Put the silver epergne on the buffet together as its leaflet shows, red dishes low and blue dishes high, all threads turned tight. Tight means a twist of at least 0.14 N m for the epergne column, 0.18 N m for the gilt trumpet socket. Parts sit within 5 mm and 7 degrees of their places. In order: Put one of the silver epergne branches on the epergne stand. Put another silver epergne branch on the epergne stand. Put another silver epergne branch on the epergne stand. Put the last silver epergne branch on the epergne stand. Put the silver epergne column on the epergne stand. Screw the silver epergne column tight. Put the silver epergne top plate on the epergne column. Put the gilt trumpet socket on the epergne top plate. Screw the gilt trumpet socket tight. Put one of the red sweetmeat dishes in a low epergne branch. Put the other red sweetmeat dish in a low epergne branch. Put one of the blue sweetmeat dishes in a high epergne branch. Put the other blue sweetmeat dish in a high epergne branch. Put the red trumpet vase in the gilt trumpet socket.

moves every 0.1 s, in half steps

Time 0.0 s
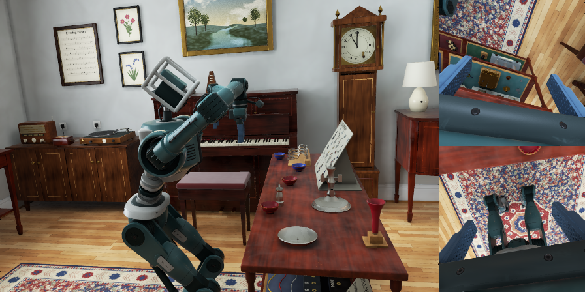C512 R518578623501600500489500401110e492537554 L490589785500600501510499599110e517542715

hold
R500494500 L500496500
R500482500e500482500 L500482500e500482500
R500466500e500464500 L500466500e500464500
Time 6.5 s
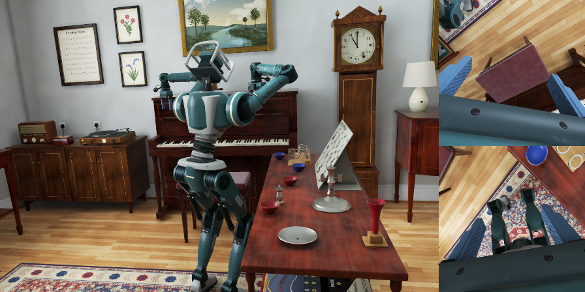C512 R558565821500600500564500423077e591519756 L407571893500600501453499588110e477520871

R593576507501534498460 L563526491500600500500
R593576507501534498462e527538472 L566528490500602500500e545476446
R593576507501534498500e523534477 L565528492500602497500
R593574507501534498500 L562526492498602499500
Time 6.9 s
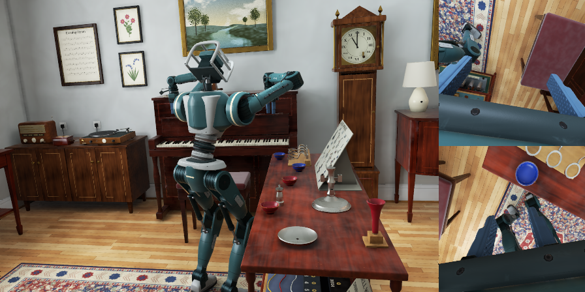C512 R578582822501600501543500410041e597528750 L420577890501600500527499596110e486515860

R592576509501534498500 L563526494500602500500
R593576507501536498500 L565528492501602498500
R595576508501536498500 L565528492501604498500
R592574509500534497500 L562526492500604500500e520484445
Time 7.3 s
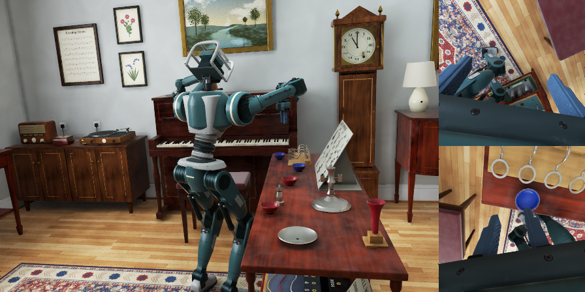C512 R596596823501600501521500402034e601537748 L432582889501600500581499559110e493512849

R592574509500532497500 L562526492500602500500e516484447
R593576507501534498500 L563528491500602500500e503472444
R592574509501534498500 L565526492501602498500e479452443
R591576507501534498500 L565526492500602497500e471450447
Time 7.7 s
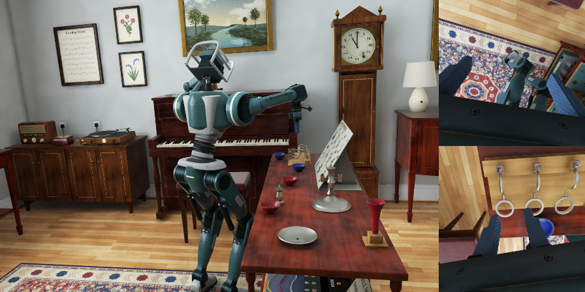C512 R618614824503600499493500400034e603545751 L448589887500600500597500478110e493505836

R577576509501528498500 L558524494501594498500e480468461
R558574507501522498500 L549520495500580500500e491484473
R533562506501512498500 L536514495500558500500e495492484
R513544503 L522508497500536497500
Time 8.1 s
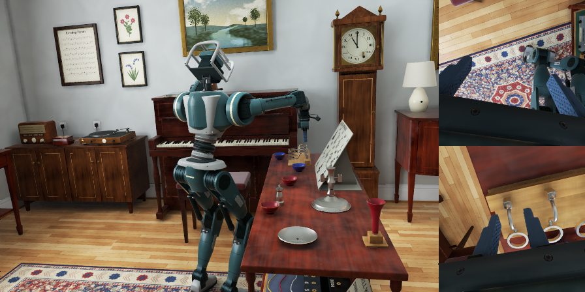C512 R629629825503600499479500402034e603554757 L457593885499600500573500432110e491501830

R502520501501500498500 L508504499500516497500
L503502500
R499500502
hold
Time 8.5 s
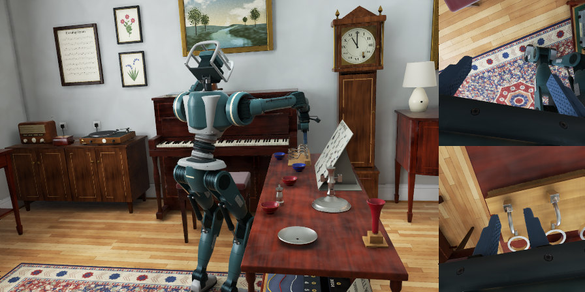C512 R629631825503600500479500402034e603555757 L458593885500600500570500429110e490500830

R500502503
R505518504
R509536507
R508544506
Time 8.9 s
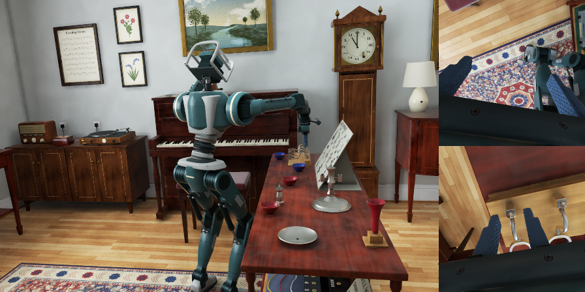C512 R630636826503600500479500402034e602558759 L458593885500600500570500429110e490500830

R503540502
R500524500
hold
R500500500
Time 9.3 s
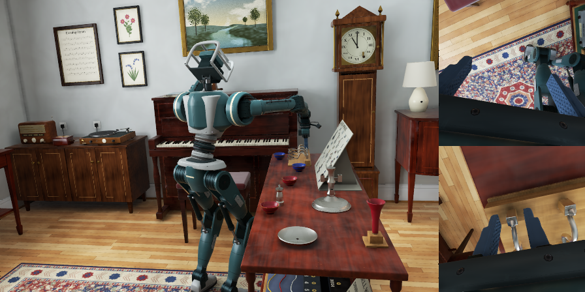C512 R630640826503600500479500402034e602561760 L458593885500600500570500429110e490500830

R500500500500500500466
hold
hold
hold
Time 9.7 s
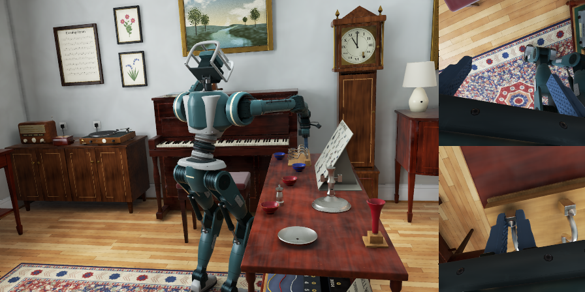C512 R630640826504600500479500402013e602561760 L458593885500600500570500429110e490500830

hold
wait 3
R500496500500500503500
R500490500501500506500
R501482498501500506500
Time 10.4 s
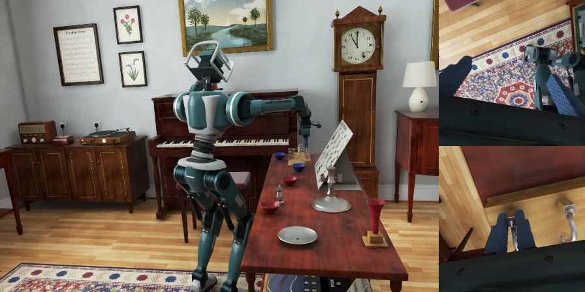C512 R630639826502600500479500402013e602561760 L458593885500600500570500429110e490500830

R501472498
R500458497500502500500
R497446490
R492436468500508500500e509454456
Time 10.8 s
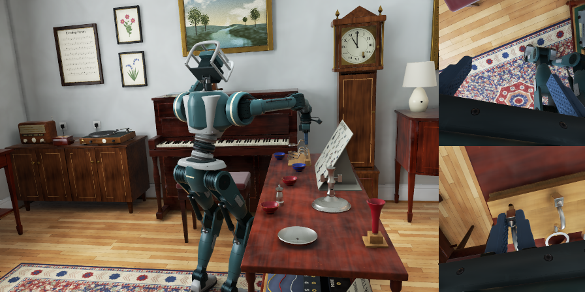C512 R630631825501600500479500402013e603557758 L458593885500600500570500429110e490500830

R484428442500516500500
R479422420500520500500
R474420406499522502500
R472420402499524502500
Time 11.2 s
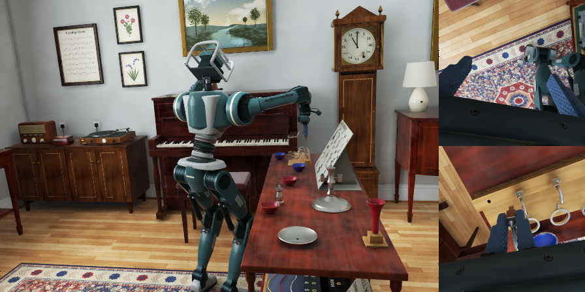C512 R626615810501600500466501406013e605547739 L458593885500600500570500429110e490500830

R475420402499526502500
R480426398499526502500
R490432393499526502500
R506444385499526502500
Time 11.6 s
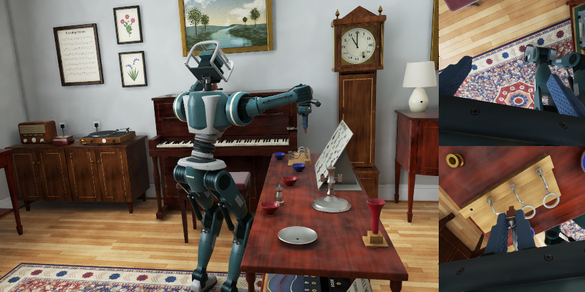C512 R621599788501600501449501414013e601545716 L458593885500600500570499429110e490500830

R522460380499526502500
R538480380499526502500
R548494383497526500500
R553498384497524500500
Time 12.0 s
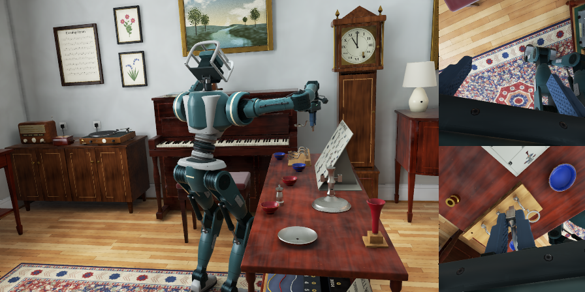C512 R628593763500600500433500425013e595552697 L458593885500600500570499429110e490500830

R551498393500522500500
R539500421500516500500
R525500448498512499500
R511500476
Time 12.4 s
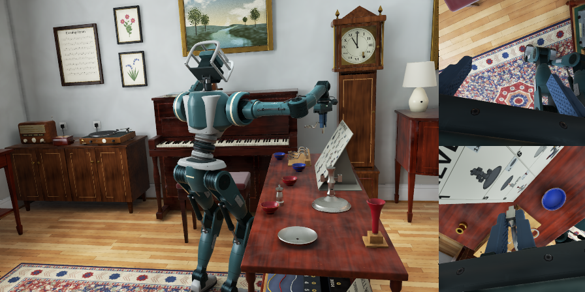C512 R635593746500600500424500434013e590558689 L458593885500600500571500429110e490500830

hold
R501500498
hold
hold
Le482488496
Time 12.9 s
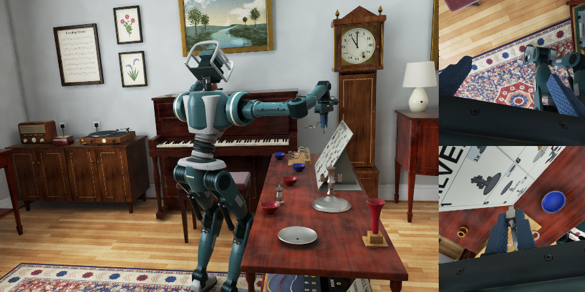C512 R636593744501600500424500435013e589558689 L458593885500600500570500429110e490500830

Le464474497
Le454468497
Le466478499
hold
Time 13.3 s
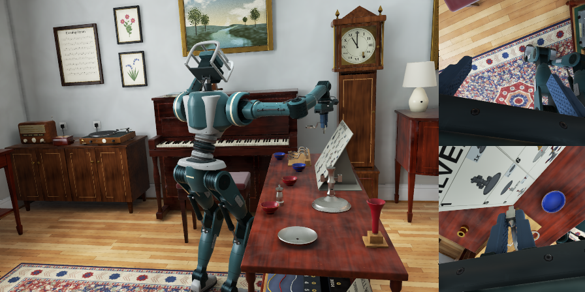C512 R636593744501600500424500435013e589558689 L458593885500600500571499429110e482495829

hold
hold
B500500495
B499500482
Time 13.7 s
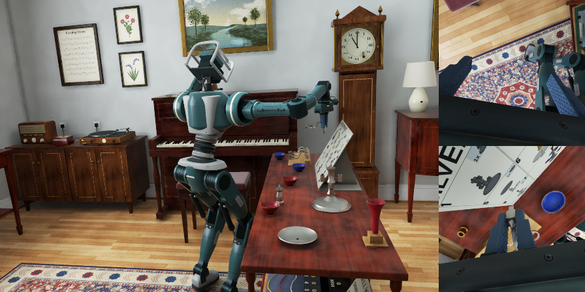C512 R636593744501600500424500435013e589558689 L458593885500600500570500429110e482495829

B499500464
B499500449
B500500440
B500500440
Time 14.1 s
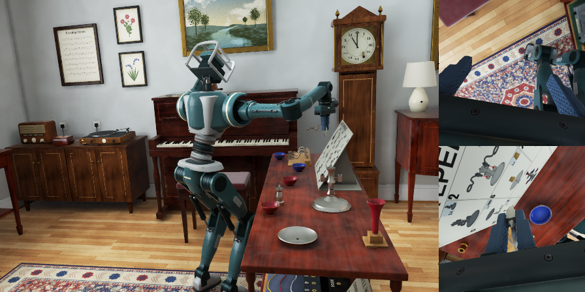C512 R631593722501600500416500446013e577558674 L474593887500600500560500420110e491495828

B499500446
B499500459
B500500477
hold
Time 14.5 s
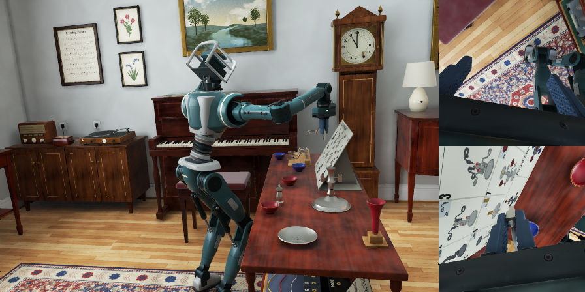C512 R624593703501600500410501457013e565558662 L489593886500600500549500413110e499495825

R500500503
hold
hold
hold
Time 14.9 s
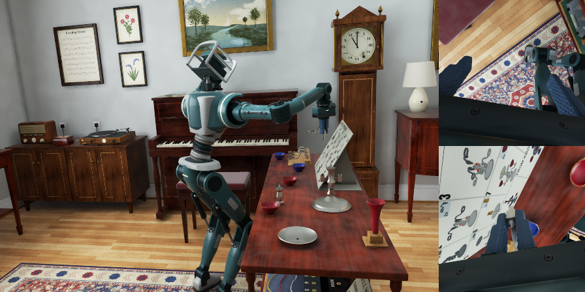C512 R624593703501600500410500457013e565558662 L489593886500600500550500413110e498495826

hold
R496500476500506500500
R489502446500512500500
R483506411500520500500
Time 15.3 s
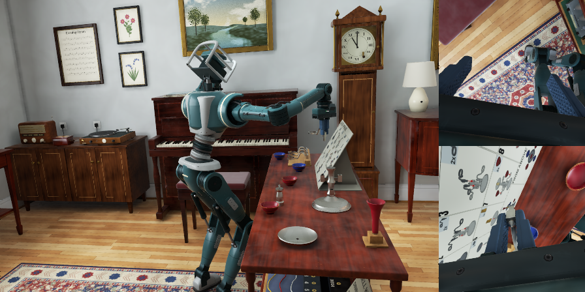C512 R623594696501600500407500463013e562560660 L489593886500600500550499413110e498495826

R482506387500526500500
R478508376500530500500
R478508376500530500500
R478508376499530502500e452508477
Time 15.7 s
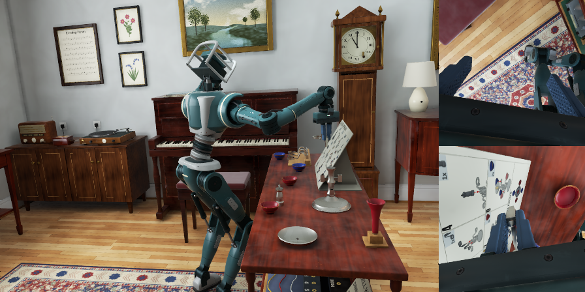C512 R618596670501600500401501484013e551568654 L489593886500600500550499413110e498495826

R477508373499530502500e453492479
R478508376500528500500e455478480
R478508376500528500500e458466482
R478508376498528499500e468458485
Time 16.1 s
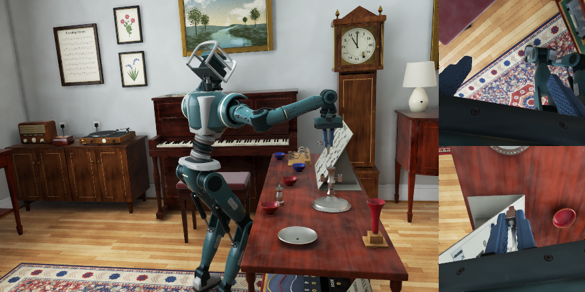C512 R613597646500600501400500502013e542564650 L489593886500600500550499413110e498495826

R479510377498528499500e481462492 Le500498500
R482520390498524499500
R486534408500516500500
R490538434500508500500
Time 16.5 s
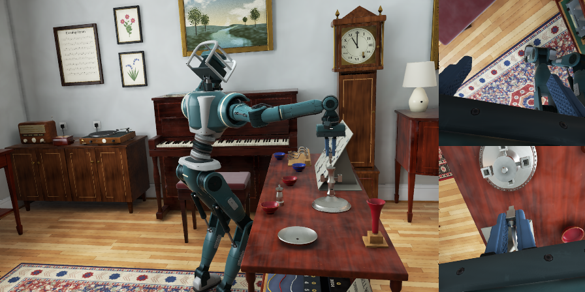C512 R608603621500600501402500520013e539559649 L489593886500600500550499413110e498495826

R495532464
R498518486
hold
R500502500
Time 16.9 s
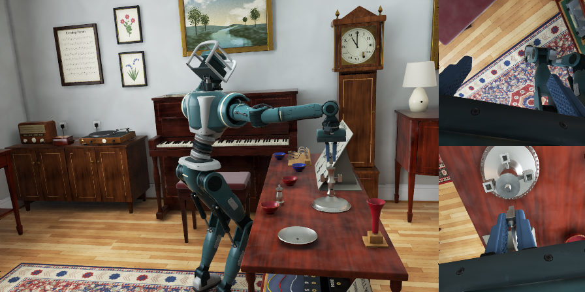C512 R607606618500600500402500520013e540560649 L489593886500600500550499413110e498495826

hold
R500502500
R500516500
R498536499
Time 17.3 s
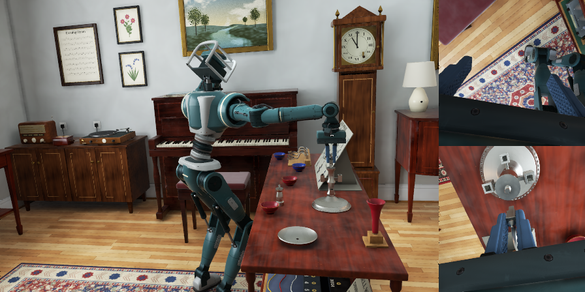C512 R607609618500600500402500520013e540560649 L489593886500600500550500413110e498495826

R497550498
R495556496
R495550496e494516501
R497538498
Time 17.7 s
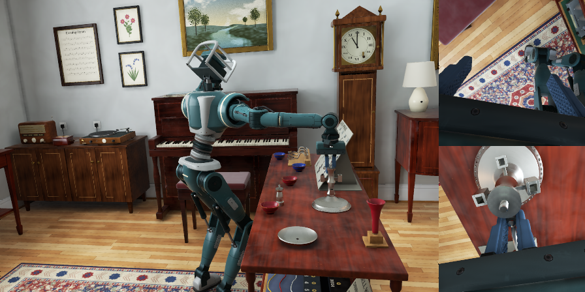C512 R606619617500600500402500520013e539562649 L489593886500600500550500413110e498495826

R498528499
R498522499
R500520500
R500522500
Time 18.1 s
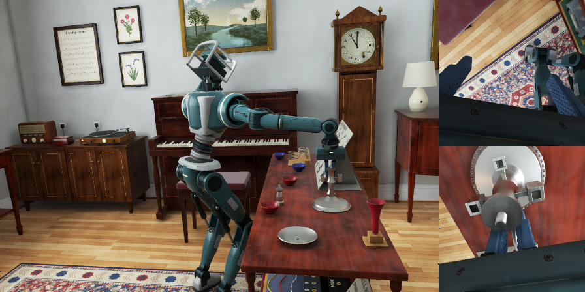C512 R606625617500600500402500520013e539563649 L489593886500600500550500413110e498495826

R500520500
R500518500500502500500
hold
hold
hold
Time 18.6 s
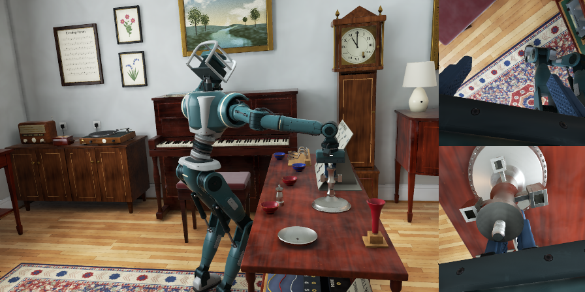C512 R606627617500600500402500521013e539563649 L489593886500600500550500413110e498495826

R500504500500500500513
hold
hold
hold
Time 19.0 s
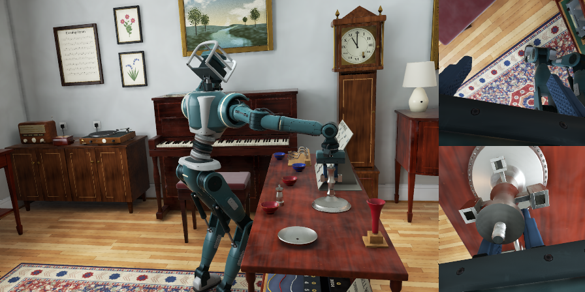C512 R606628617500600500402500521026e539563649 L489593886500600500550500413110e498495826

R500486500
R500462500
R500438510500496500508
R500422526500488500500
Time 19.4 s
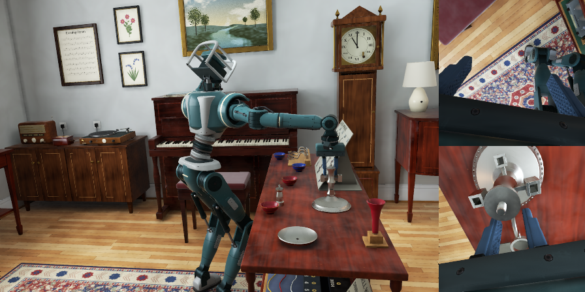C512 R606619618500600500402500519034e538562649 L489593886500600500550500413110e498495826

R504422546500482500500e485492496
R506430568500478500500e488498496
R507448589499474502500
R508468607499472502500
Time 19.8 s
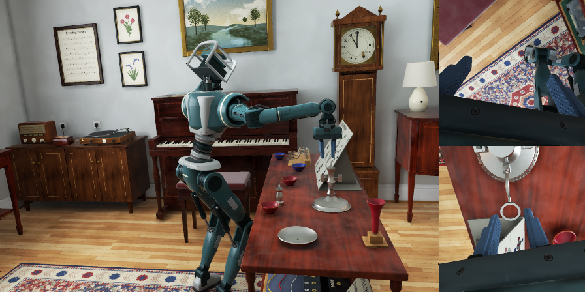C512 R608605634500600499400500502034e535560648 L489593886500600500550500413110e498495826

R508484620500472500500
R510496624500472500500e508504499
R510500627502472501500e519506505
R511502625502472501500e529504508
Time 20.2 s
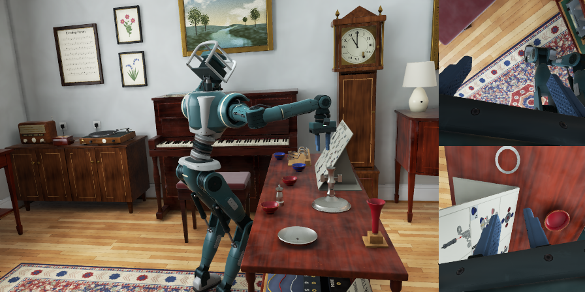C512 R610604657500600499401500484034e536560648 L489593886500600500550500413110e498495826

R510502627502472501500
R508502626500472500500
R508500626500472500500
R510500624500472500500
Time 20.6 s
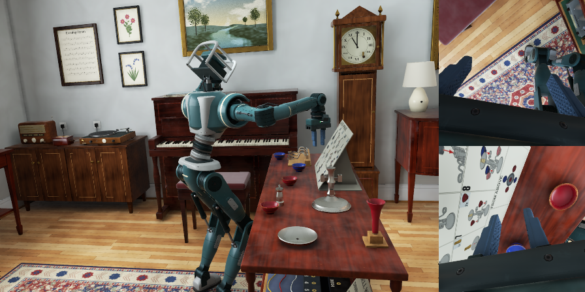C512 R613604687501600498408500461034e546560651 L489593886500600500550500413110e498495825

R510500624502472501500
R510500624502472501500
R510500624500474500500
R510502624501474498500
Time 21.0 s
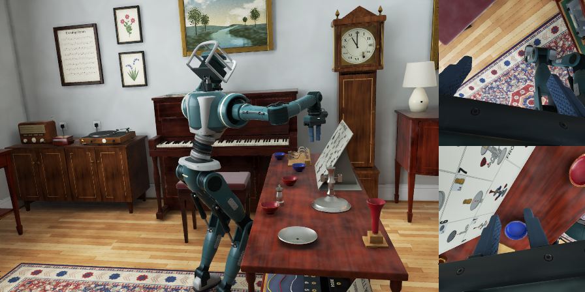C512 R615604714501600498417500444034e562560660 L489593886500600500550500413110e498495825

R510502624501472498500
R508500626500472500500e577496573 Le500498500
R511502623500472500500e573492579
R511506623501472498500
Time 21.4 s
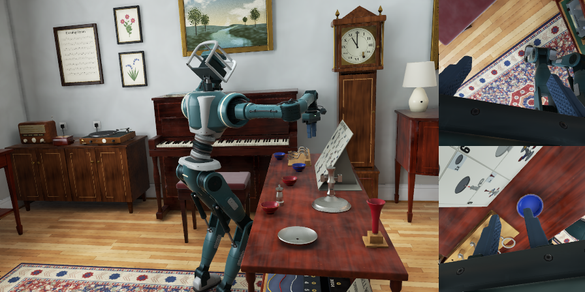C512 R618604740502600498431500427034e578559675 L489593886500600500550500413110e498495826

R509514621501472498500
R508520623500472500500
R509528619500474500500
R509534619501474498500
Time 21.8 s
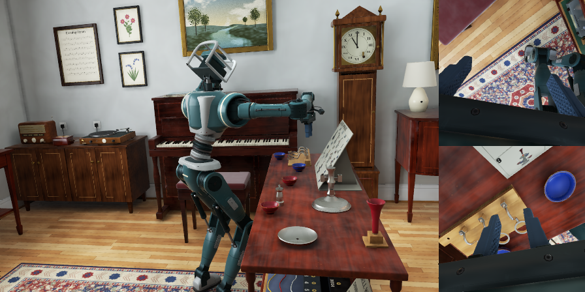C512 R620609766502600498447499415034e591561695 L489593886500600500550500413110e498495826

R509538619501472498500
R510540617501472498500
R512540618501472498500
R509538619501472498500
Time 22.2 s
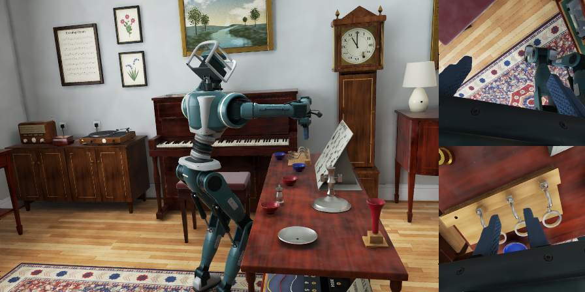C512 R623618792502600499466499406034e596564719 L489593886500600500550500413110e498495826

R508542607501474498500
R508548585501480498500
R507550556501488498500
R508546526501494498500
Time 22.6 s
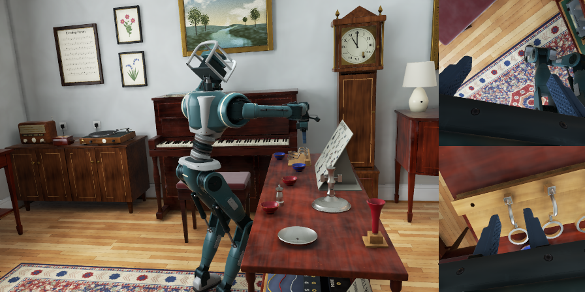C512 R624626807503600499478500403034e594568738 L489593886500600500550500413110e498495826

R504532508
R502516501
hold
R501500498
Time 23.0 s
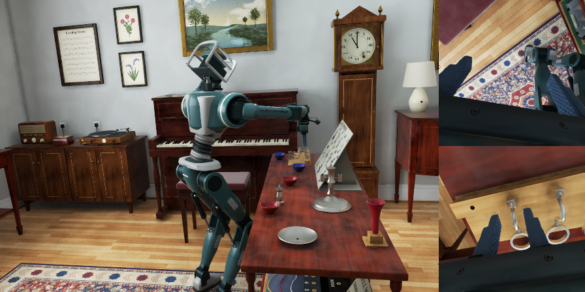C512 R624631808503600499479500402034e594570740 L489593886500600500550500413110e498495826

hold
hold
R507508498
R515520497
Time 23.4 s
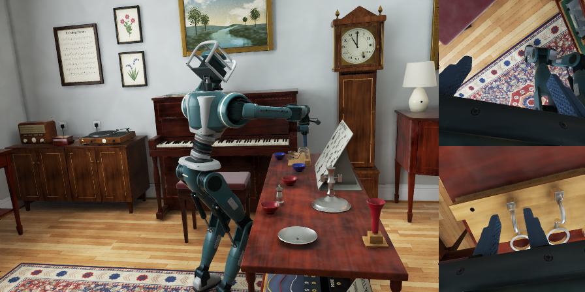C512 R625632808503600499479500402034e594571740 L489593886500600500550500413110e498495826

R514532495
R508538496
R503534500
R502526501
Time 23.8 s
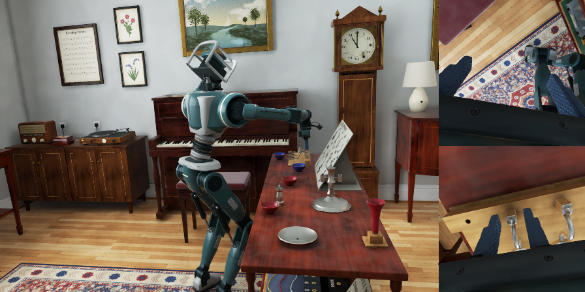C512 R627639808503600499479500402034e593574741 L489593886500600500550500413110e498495826

R500516500
hold
hold
R500498500501500498466
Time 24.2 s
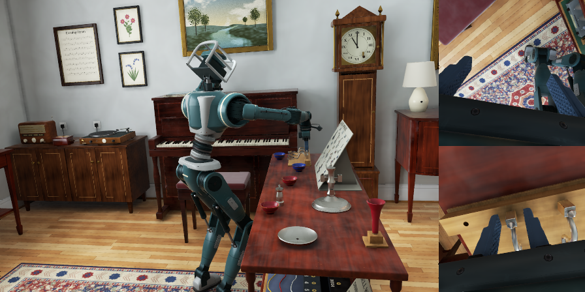C512 R627640807504600499479500402034e593575741 L489593886500600500550500413110e498495826

hold
hold
hold
hold
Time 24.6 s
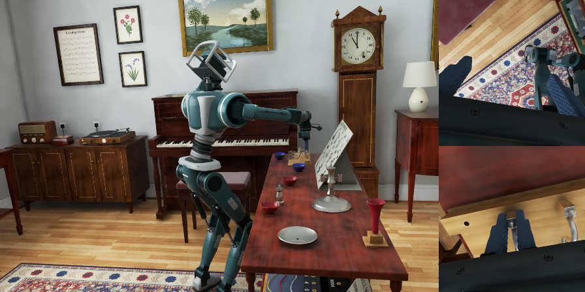C512 R627640807504600500479501402013e593575740 L489593886500600500550500413110e498495826

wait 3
R500496500499500504500
R500492500499500507500
R500482500501500506500
R500472500
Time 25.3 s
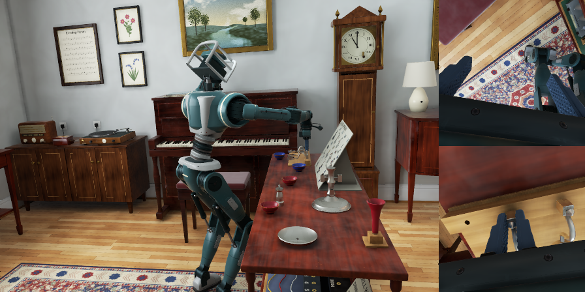C512 R627638807501600500479500402013e593574741 L489593886500600500550500413110e498495826

R500460497500502500500
R498450493500506500500
R488438476500522500500
R479430456499542502500
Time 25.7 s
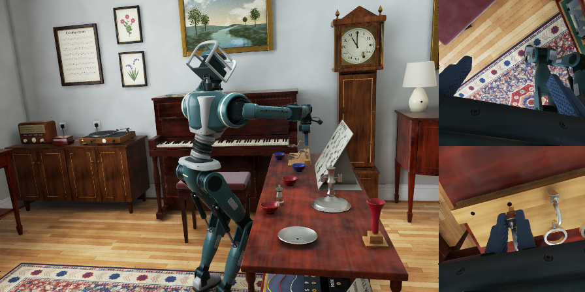C512 R626628805501600500472500404013e594569737 L489593886500600499550499413110e498495826

R470420434499562502500e513460421
R464418419499576502500
R459422407499584502500
R455432402499584502500
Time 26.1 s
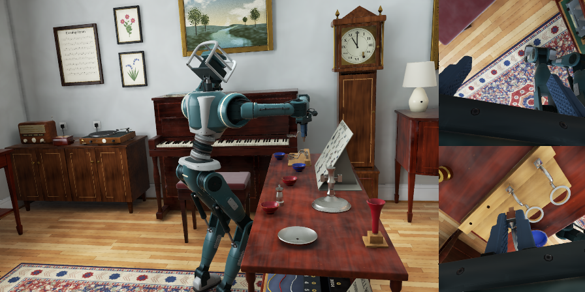C512 R620613792501600500433501425013e596562718 L489593886500600499550499413110e498495826

R452450396499584502500
R449466389499586502500
R446482384499586502500
R447496383499584502500
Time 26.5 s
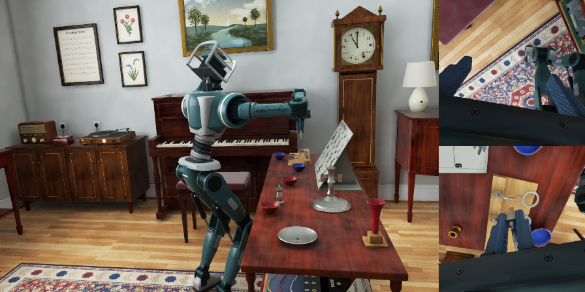C512 R607603767501600500401501485013e590560695 L489593886500600499550499413110e498495826

R447512383499584502500
R447524385500584503500
R448536388500584503500
R450546395499582502500
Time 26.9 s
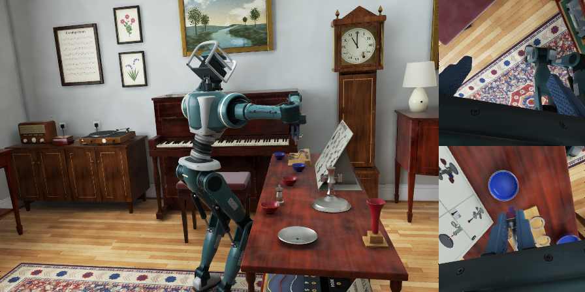C512 R596608742500600500411500545013e575561671 L489593886500600499550499413110e498495826

R456548407499574502500
R463544420500564500500
R473534441500546500500
R484520465500528500500
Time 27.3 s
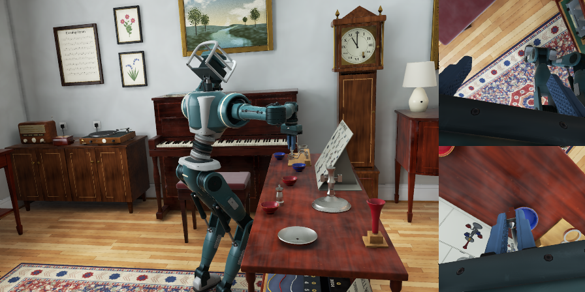C512 R588617725500600500441500581013e558560657 L489593886500600500550499413110e498495826

R494510485499514502500
R498502496
hold
hold
